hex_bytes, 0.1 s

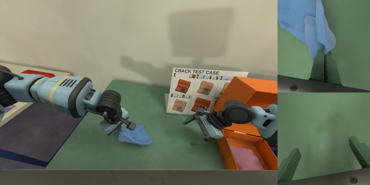R 248 459 191, -47 88 0, -2 -1 100, 90. L -99 450 198, 0 100 0, -68 0 -73, 2. Base. Head 0 44. Camera 549, 0 70 72, 100 0 0

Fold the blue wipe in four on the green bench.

8008008008008008002DC7E781080F800800794FD2800800800800800
